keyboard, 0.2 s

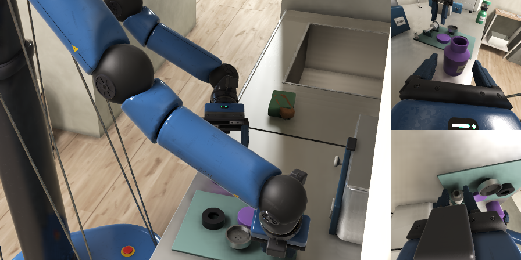R 152 758 675, 11 91 39, -96 0 27, 36. L 61 743 954, -3 31 -95, -100 0 3, 84. Base. Camera 799, 0 58 81, 100 1 0

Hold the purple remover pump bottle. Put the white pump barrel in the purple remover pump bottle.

R> d2 f9 w4 L> f6 s19
